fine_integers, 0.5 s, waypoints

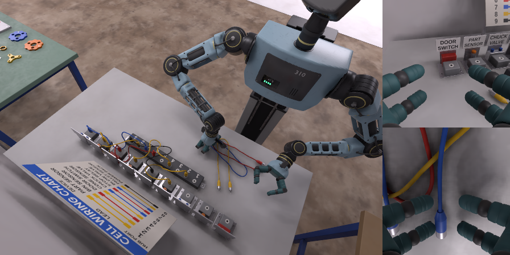R 313 -165 -1, 0 -1 -100, 98 -22 0, 25, tips 19 -21 109, 19 21 109, -19 20 109, -19 -21 109. L 438 128 143, 94 -21 -27, -22 -98 0, 48, tips 19 32 116, 19 -32 116, -19 -32 116, -19 32 115. Base. Camera 806 -30 930, -49 -24 -84, -52 85 6
31291,-16456,-96,24520,19586,-122,2535,1856,-2071,10894,1857,2083,10910,-1857,2049,10877,-1857,-2063,10891,43760,12830,14268,23855,-2719,18162,4762,1857,3188,11552,1857,-3194,11551,-1857,-3234,11579,-1857,3156,11519,0,0,0

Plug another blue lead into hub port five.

32863,-16754,-627,24520,19578,-82,2522,1856,-2047,10853,1857,2037,10884,-1857,2053,10887,-1857,-2016,10865,43782,12816,14256,23857,-2721,18163,4785,1857,3166,11554,1857,-3251,11589,-1857,-3213,11511,-1857,3309,11543,-2,8,0
